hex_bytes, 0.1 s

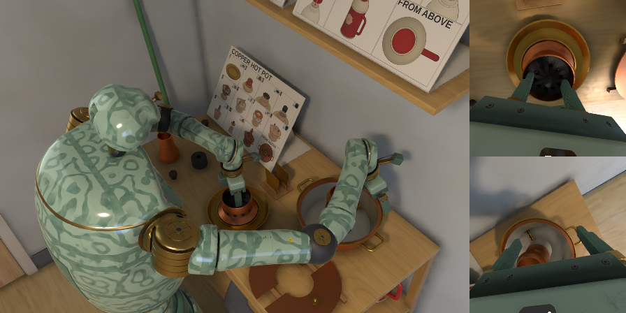R 325 1113 905, 32 94 11, 33 0 -95, 110. L -85 1225 1016, 1 100 0, 27 0 -96, 55. Base. Camera 1309, -5 72 70, 100 7 0

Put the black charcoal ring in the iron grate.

80080080080080080000B7CF76C780800800800805800800800
